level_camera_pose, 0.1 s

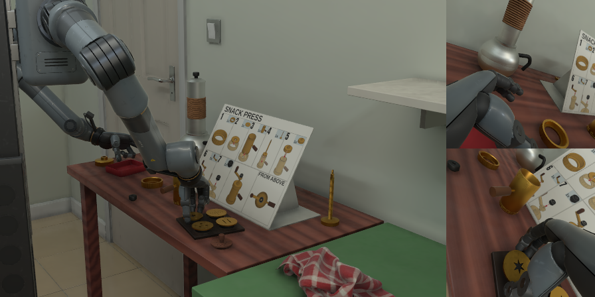R -84 589 1478, 1 100 0, 27 0 96, 52, tips 17 13 123, 27 81 125, 6 81 125, -13 40 67. L -304 543 1890, 54 47 -70, -79 0 -61, 90, tips 17 7 124, 28 -99 125, 6 -100 125, -13 -40 66. Base. Camera 616, 0 27 96, 100 0 0
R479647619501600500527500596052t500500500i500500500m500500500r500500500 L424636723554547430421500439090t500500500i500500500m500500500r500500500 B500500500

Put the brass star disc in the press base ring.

R479647619501600500527500596051t500499500i500495500m500502500 Lr500500499
